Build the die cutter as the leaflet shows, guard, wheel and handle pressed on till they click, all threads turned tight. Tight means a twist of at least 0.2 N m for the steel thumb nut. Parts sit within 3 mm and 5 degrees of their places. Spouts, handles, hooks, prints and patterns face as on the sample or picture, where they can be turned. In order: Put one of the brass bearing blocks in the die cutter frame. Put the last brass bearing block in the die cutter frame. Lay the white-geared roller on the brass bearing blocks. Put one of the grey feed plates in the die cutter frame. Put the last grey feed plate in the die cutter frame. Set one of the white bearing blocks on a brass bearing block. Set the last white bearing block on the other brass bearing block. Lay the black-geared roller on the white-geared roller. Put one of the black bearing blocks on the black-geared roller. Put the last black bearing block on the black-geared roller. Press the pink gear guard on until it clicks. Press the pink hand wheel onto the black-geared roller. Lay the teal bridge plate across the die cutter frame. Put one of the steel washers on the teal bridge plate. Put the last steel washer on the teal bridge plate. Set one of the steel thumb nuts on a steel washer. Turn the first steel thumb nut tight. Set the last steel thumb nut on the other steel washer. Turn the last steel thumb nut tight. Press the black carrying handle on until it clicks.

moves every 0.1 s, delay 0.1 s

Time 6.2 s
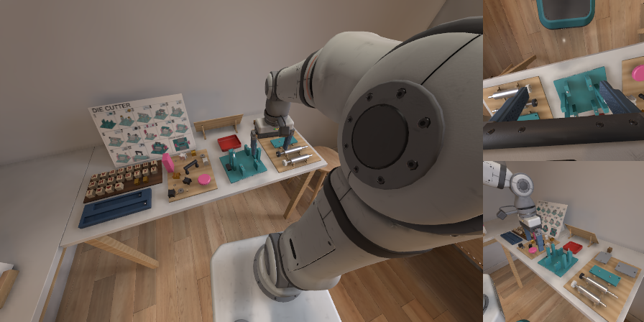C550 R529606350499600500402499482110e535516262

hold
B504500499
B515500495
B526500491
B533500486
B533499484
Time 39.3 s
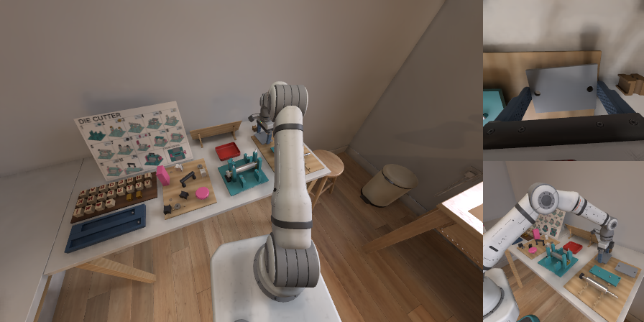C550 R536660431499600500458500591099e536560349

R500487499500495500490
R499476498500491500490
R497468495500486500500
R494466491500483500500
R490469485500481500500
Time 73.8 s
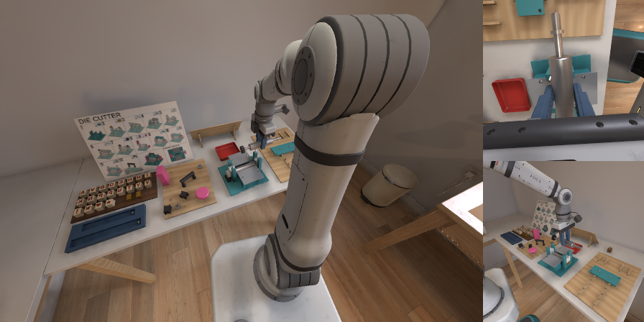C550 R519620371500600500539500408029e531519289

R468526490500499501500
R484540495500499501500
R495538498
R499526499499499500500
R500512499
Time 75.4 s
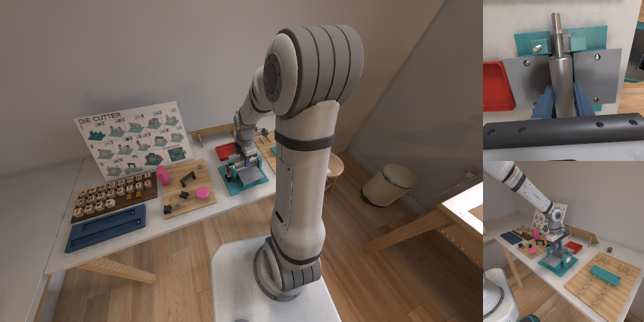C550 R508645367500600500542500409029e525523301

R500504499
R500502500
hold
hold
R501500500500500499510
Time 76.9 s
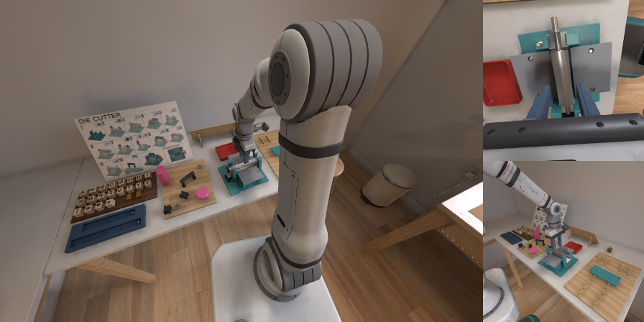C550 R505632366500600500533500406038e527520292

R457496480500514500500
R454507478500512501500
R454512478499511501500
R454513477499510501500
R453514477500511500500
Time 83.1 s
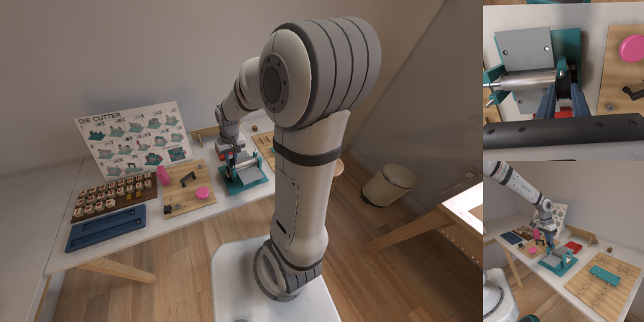C550 R493634360500600500409499459022e523520292

R500509500
R500512500
R500512500
R500511500
hold
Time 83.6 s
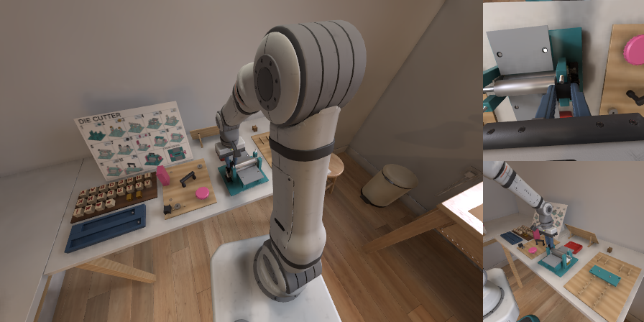C550 R493640360500600500409500459022e522521295

R500502500
hold
hold
R500500500500500500510
R500500500500500500509
hold
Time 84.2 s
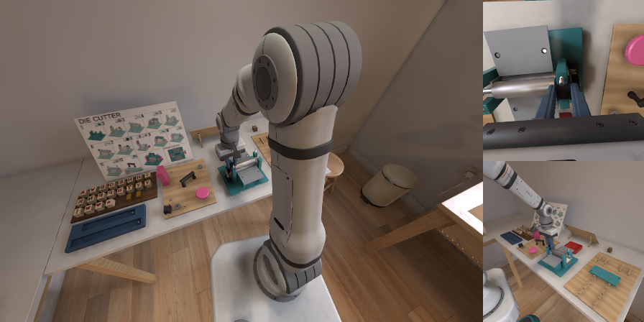C550 R493640360499600500409499459031e522521295

hold
R500493500
R500481499
R493470495500502500500
R482465489500504500500
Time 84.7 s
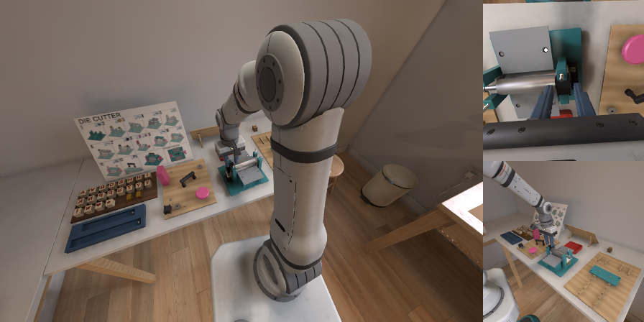C550 R491632359499600500408499460031e523520291

R470474482500505500504
R461493475500504500500
R456508471499504500500
R454516471499504500500
R454518471500503501500
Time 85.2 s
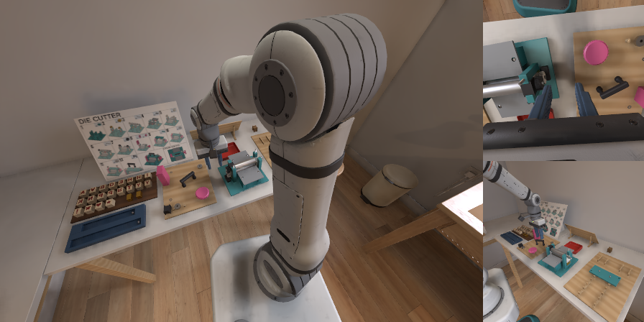C550 R472630347500600499406500467035e519519286

R454518470500503501500
R454518470500504500500
R454518471500504500500
R454519471499503501500
R454518471499503501500
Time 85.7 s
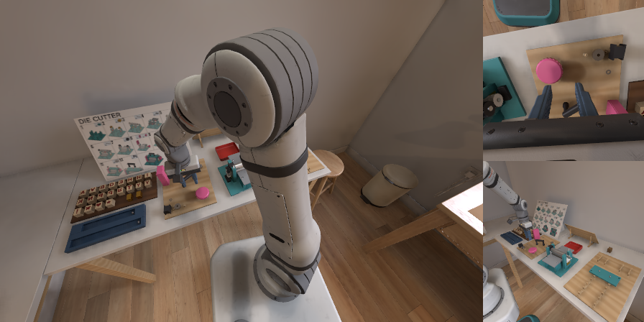C550 R448639331500600500404500473035e506523288

R454519472500503501500
R455520472500503501500
R463521476500503501500
R475521484500503500500
R487516492
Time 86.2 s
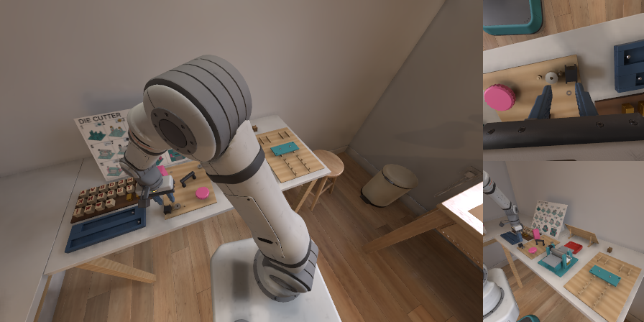C550 R428650319500600500402500478035e490529288

R495508497
hold
R500500500
hold
R500504500
R501510500499501501500
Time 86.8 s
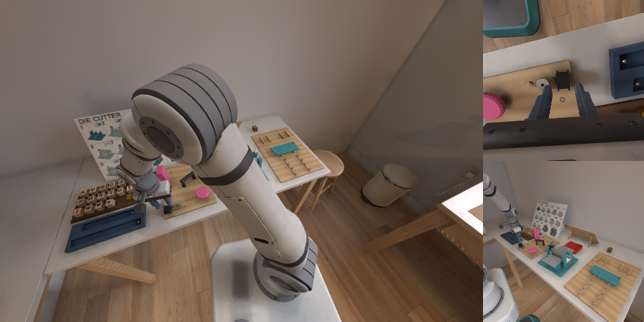C550 R427652318500600500402500479035e488531289

R501514499
R501515500500500500500
R500512500
R500508500
hold
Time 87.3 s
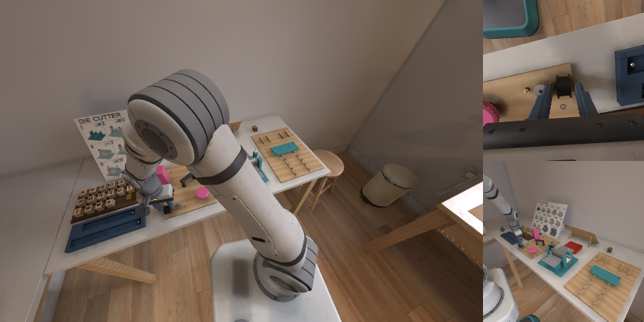C550 R427659318500600499402500479035e485533290

hold
R500500500500500500465
hold
hold
hold
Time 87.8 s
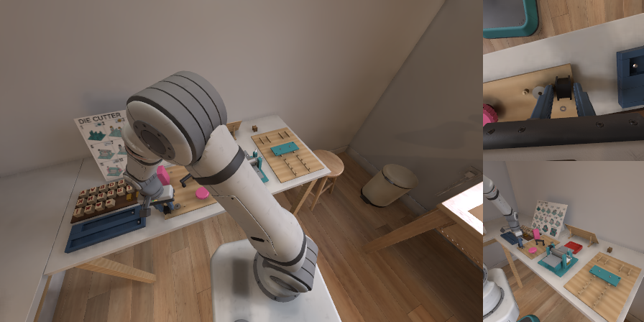C550 R427659318500600499402500479022e485533291

hold
hold
R500498500
R503488501
R507477504500499500500
R520471512500498500500
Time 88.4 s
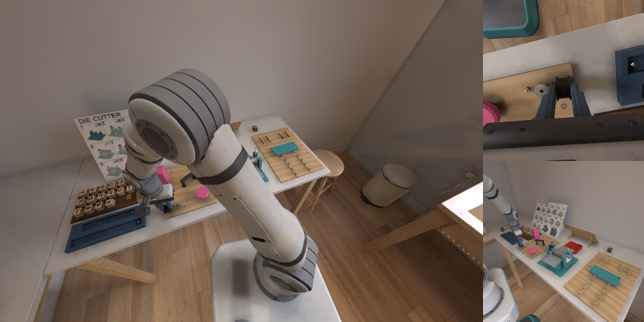C550 R428655318500600499402500478022e488531289

R532471519500498500500
R541474524500498500500
R545478525500498500500
R546480526500498499500
R546481527500497499500
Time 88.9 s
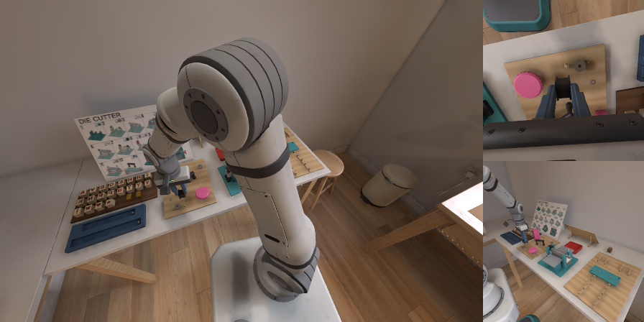C550 R449642330499600499403499475022e506523288

R546481527
R546481527501498499500
R546480527501497499500
R545481526500497499500
R545481527500498499500
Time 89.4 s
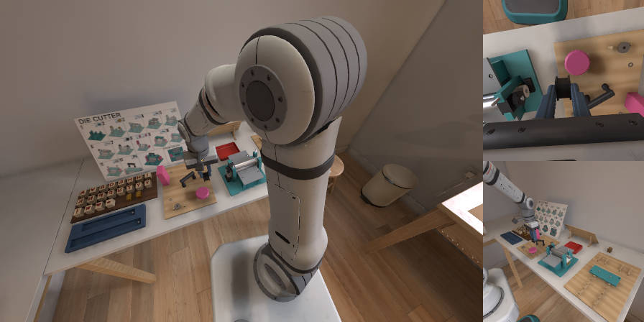C550 R472631344499600499405499470022e520519285

R546481527500498499500
R546481527500497500500
R546480527
R546480527501498499500
R546481527501497499500
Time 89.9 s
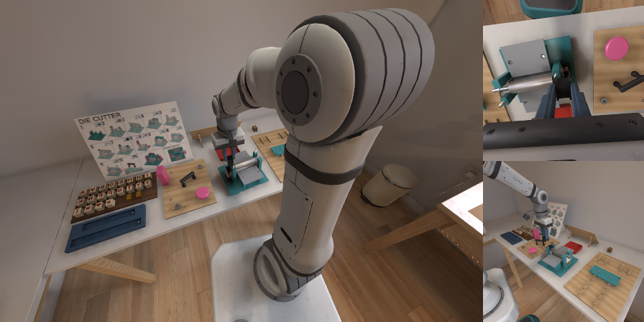C550 R496621358498600499406498466022e528518283

R545481528500497499500
R545484528500498499500
R545495527500497499500
R541510524500497499500
R528529517500497499500
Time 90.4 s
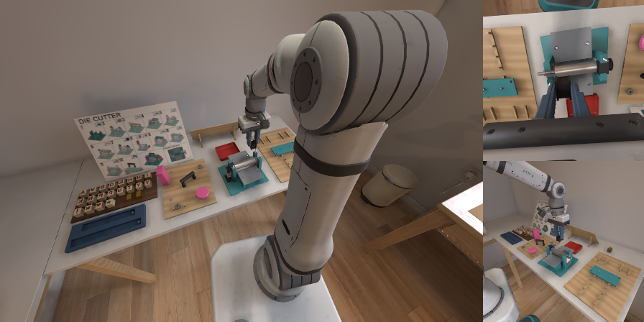C550 R519617372499600499408498461022e532519289

R513541509501497499500
R504538502501498500500
R501527500
R500514500500499500500
hold
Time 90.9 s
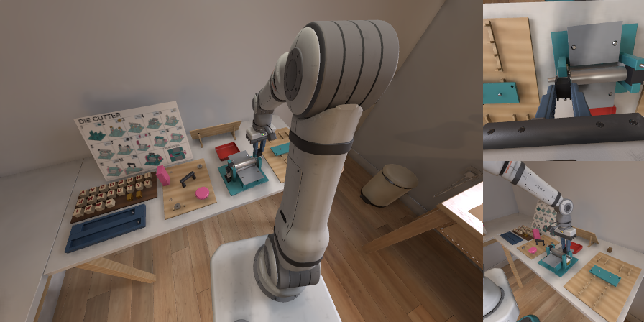C550 R523633374499600500409499459022e532521298

hold
hold
R499502501
R499504502
R500506502
R500507501
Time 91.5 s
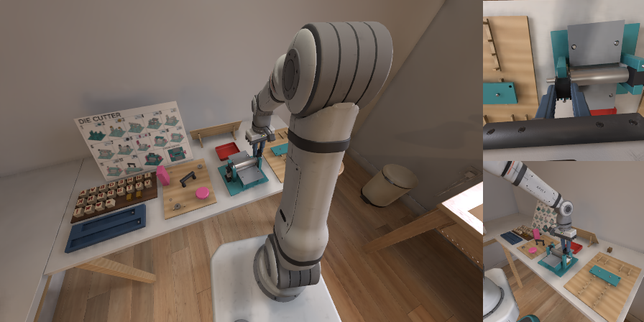C550 R523634374499600500409499458022e531522299

R500509500
R500511499
R500512500
R500511500
R500506500
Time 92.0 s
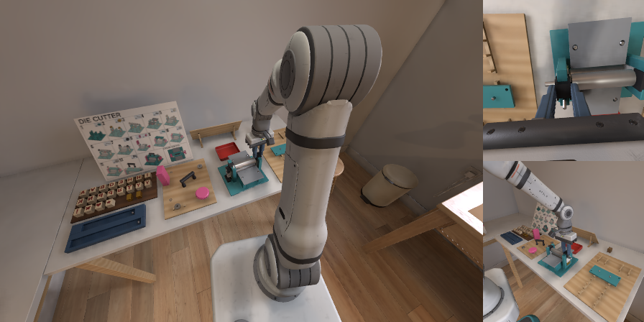C550 R523640374499600499409499458022e531523303

R500502500
hold
hold
R500501500500501500510
R500501500500501500509
R500501500500500500500
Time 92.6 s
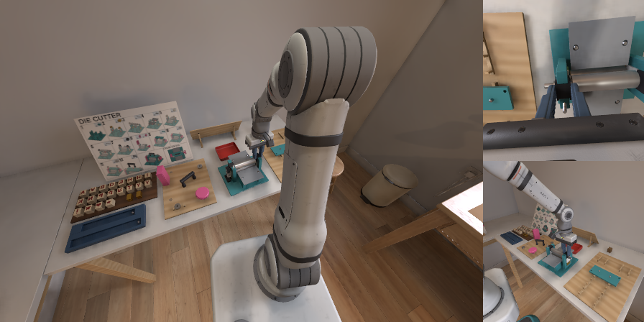C550 R523640375499600500409499459026e531523303

R500500500
R500493499500499500500
R500481500500496500500
R495470499500492500500
R488463498500487500500
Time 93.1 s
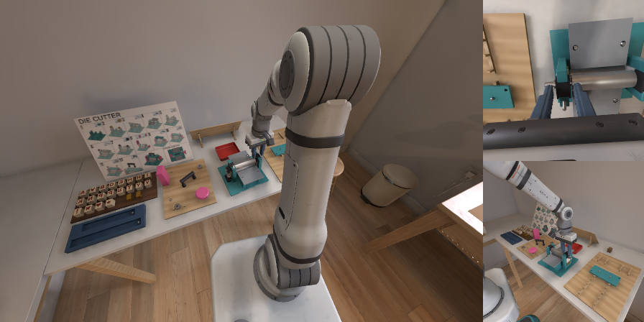C550 R522634374499600500411499453031e531522299

R476467496500483500529
R463478494500481500500
R453491492500481500500
R448499491500482500500
R446503490500483501500
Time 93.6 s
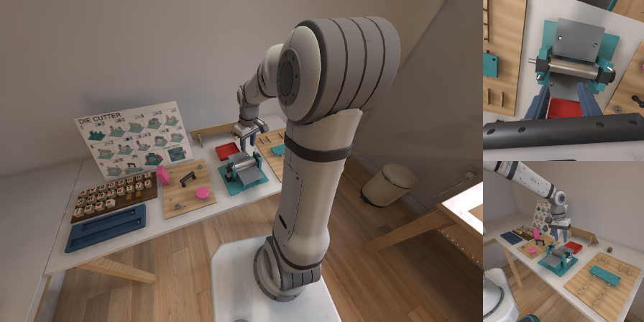C550 R505624371500600500429500430052e526520293

R445504490500483501500
R445504490500483500500
R445504490500483500500
R445504490500483501500
R445505490499483501500
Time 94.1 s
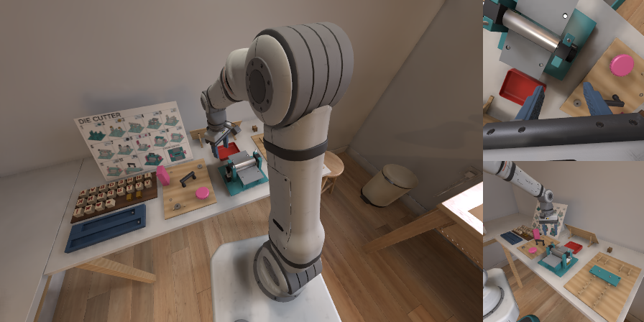C550 R474626365500600500457500410060e516523296

R445505490499483501500
R444505491500483501500
R445504490500483501500
R445504490500483500500
R445504490500483500500
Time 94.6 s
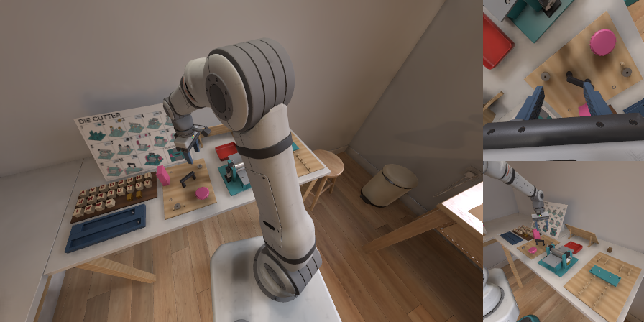C550 R447628361500600499483499401060e502528301

R445504490500483501500
R446505490500484501500
R449507491500486500500
R458510493500487500500
R473513495500488501500
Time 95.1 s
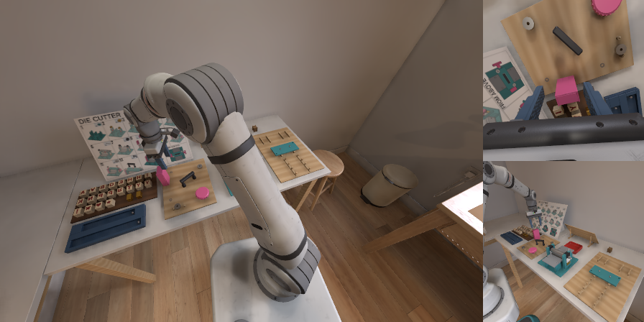C550 R420631355501600499512499401060e486537304

R486511497500491501500
hold
R499501500
hold
hold
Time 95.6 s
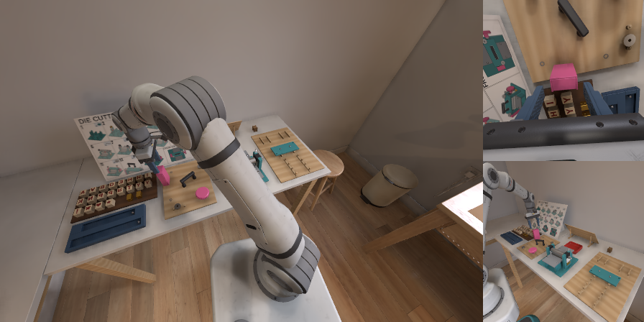C550 R414635354500600499522499403060e483540304

R499508500500499500500
R499516499
R499521499500499500500
R499520499
R500516499
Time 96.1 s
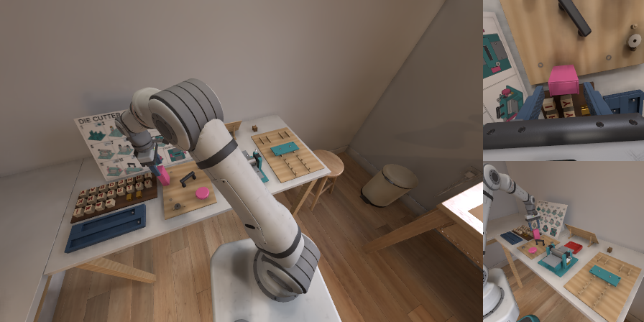C550 R414641354500600499524499403060e481542306

R500513500
R500507500
hold
hold
R500499500500500500460
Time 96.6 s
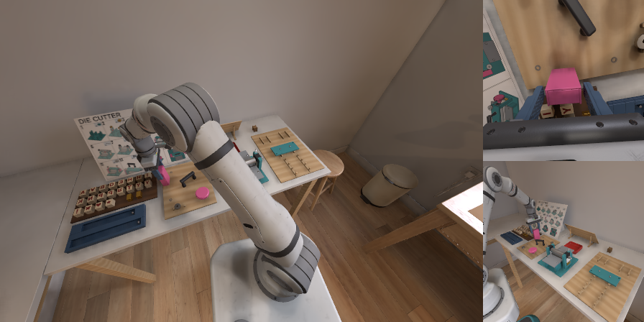C550 R414646354500600499524499403060e480543307

R500500500500500500460
R500500500500500500460
hold
R500500500500500500460
R500500500500500500490
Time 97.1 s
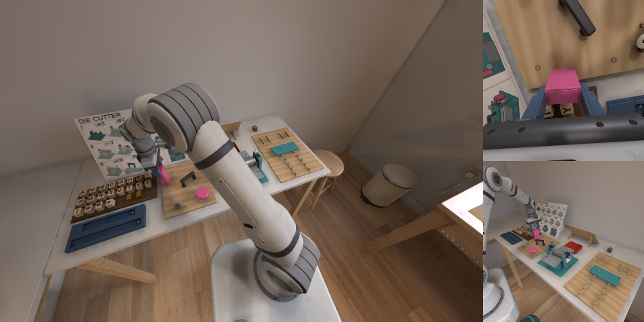C550 R414646354500600499523499403047e480543307

R500500500500500500490
R500500500500500500490
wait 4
R500493500500505500500
R501486500500510500500
R502482500500515500500
R504484500500518500500
R506486500500519500500
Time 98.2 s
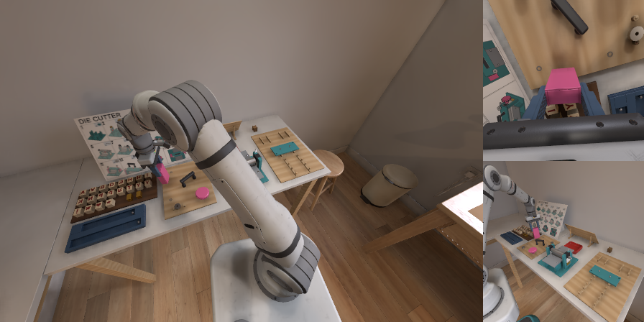C550 R414641354500600499508499400047e482541305

R508487500500519500500
R510488501500519500500
R511489501500519500500
R514489501500519500500
R516490500500519500500
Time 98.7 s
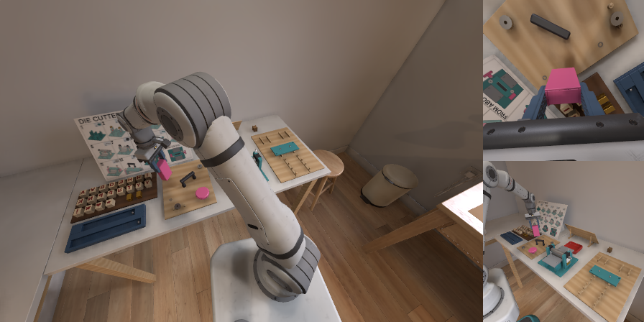C550 R419634355500600499473499404047e487537303

R518491500500519500500
R519492501500519500500
R520493501500519500500
R521494501500519499500
R520495501500519499500
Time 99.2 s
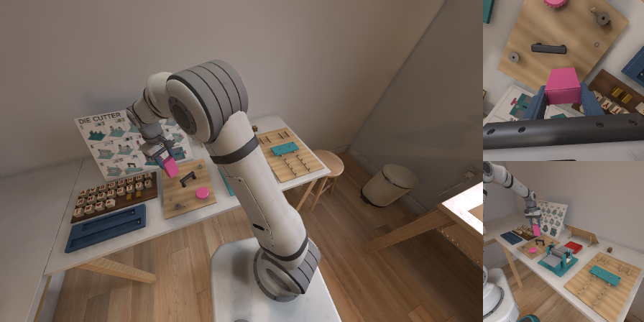C550 R429630355499600500441499419047e494532301

R520495501500519500500
R520495501500519500500
R520495501500519500500
R520495501500519500500
R519495501500519500500
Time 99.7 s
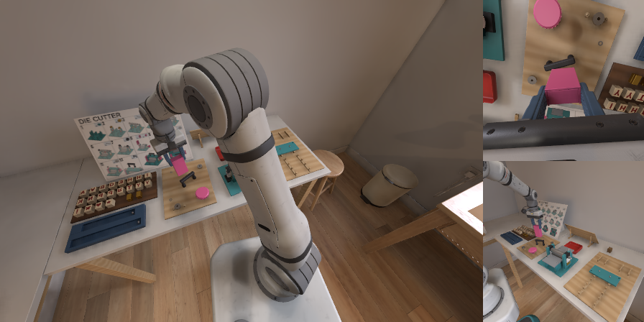C550 R439628356500600499417499444047e501528298

R520495501500519500500
R520495501500519500500
R520494501500519500500
R520494501500519499500
R519495501500519499500
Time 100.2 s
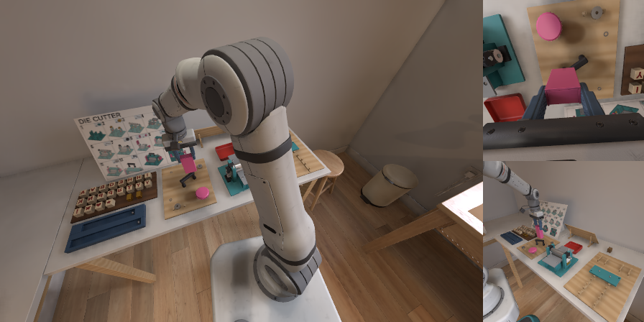C550 R451625356500600500402499479047e507525296

R519496501500519500500
R520495501500519500500
R520495500500519500500
R520495500500520500500
R520495501500520500500
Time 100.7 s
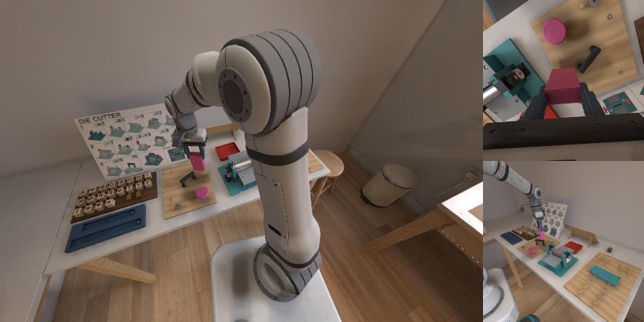C550 R460623357499600500401500511047e514522292

R520495501500519500500
R519495501500519500500
R519494501500519499500
R520494501500519499500
R523495501500518500500
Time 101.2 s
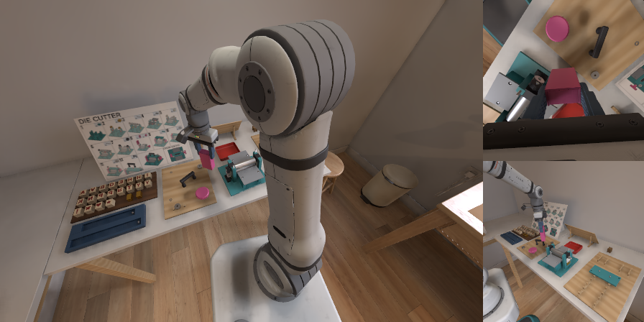C550 R470620357500600499411500545047e519520289

R525495501500518500500
R525495501500518500500
R522495501500518500500
R520497501500519500500
R516499501500519499500
